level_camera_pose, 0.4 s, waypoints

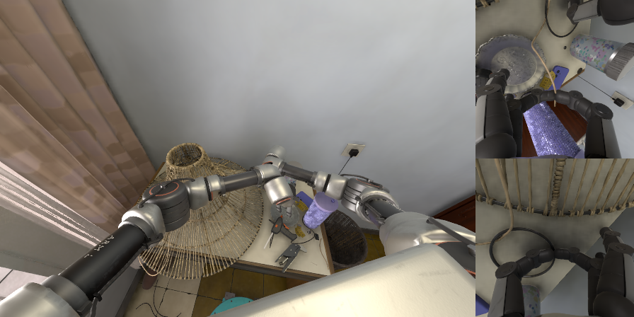R 162 731 553, -6 99 13, -48 -14 87, 0, tips 0 -10 129, 23 78 145, 0 6 131, -23 78 145. L 239 631 387, 45 80 40, 38 -58 72, 0, tips 0 8 129, 23 -78 145, 0 -4 131, -23 -78 145. Base. Head -14 45. Camera 740, 0 71 71, 100 0 0
R540683388494599513452486587000t500500500i500500500m500500500r500500500 L560658347545580540538442572000t500500500i500500500m500500500r500500500 B500500500 E500500

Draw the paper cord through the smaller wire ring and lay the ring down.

R540684387494599512452486587000t500505497i500499500m500492495r500499500 L560659347545580540538442572001t500493496i500499500m500510493
